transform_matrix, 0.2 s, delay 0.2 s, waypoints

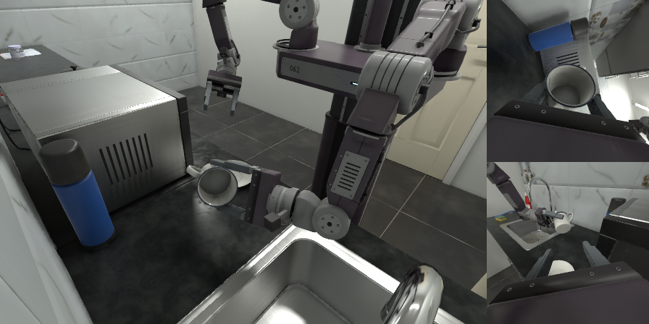R 339 -247 1013, 71 62 -34, 70 -68 21, 70. L 536 -38 954, 31 -95 -6, -42 -19 89, 81. Camera 821 336 1329, -59 -58 -56, -71 70 1
right matrix: 0.096 0.698 0.710 0.339 0.387 -0.683 0.620 -0.247 0.917 0.215 -0.336 1.013; gripper: 0.070
left matrix: 0.854 -0.416 0.313 0.536 0.253 -0.194 -0.948 -0.038 0.455 0.888 -0.061 0.954; gripper: 0.081

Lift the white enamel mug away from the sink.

right matrix: 0.161 0.725 0.670 0.335 0.407 -0.667 0.624 -0.250 0.899 0.172 -0.403 1.003
left matrix: 0.775 -0.613 0.156 0.509 0.015 -0.228 -0.973 -0.084 0.632 0.756 -0.167 0.955; gripper: 0.070
